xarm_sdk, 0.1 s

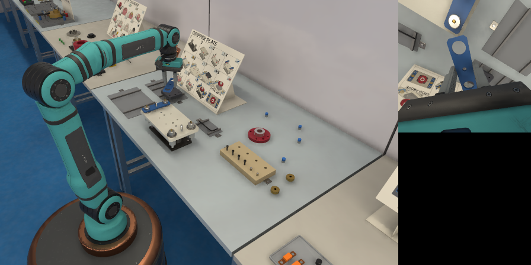R 472 262 997, 0 1 -100, -83 56 1, 35. Base. Camera 110 -1021 1700, 29 75 -59, 93 -37 -1
arm.set_servo_cartesian([472.3, 262.1, 997.3, 179.7, 0.4, -124.2])
arm.set_gripper_position(271)
base.move(0.0, 0.0, 0.0)

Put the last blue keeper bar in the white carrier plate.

arm.set_servo_cartesian([459.1, 186.4, 999.3, 180.3, 0.0, -135.7])
arm.set_gripper_position(0)
base.move(0.0, -0.2, 0.0)
